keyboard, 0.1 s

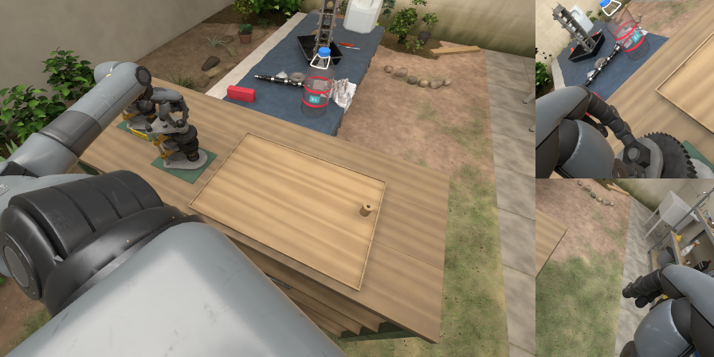R 576 389 -15, 0 100 0, 68 0 73, 96, tips 17 -13 122, 29 106 123, 6 107 125, -18 107 121. L -299 512 615, 1 100 0, -61 1 -79, 10, tips 20 -27 123, 25 -63 124, 6 -45 63, -14 -43 57. Base. Head 43 54. Camera 719, 0 81 59, 100 0 0

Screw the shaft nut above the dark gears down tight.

L> r1 x1 thumb 0 8 2 index 1 -7 2
